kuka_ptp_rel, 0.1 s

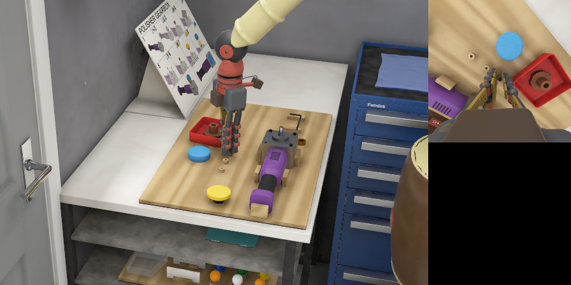R joints 7 25 30 83 0 42 -47, 641 -79 43, 0 0 -100, 64 -77 0, 11. Torso joints 258. Base. Camera 385 1549 943, 15 -87 -48, -98 -19 2

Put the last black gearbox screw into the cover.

GRIP(0.0)
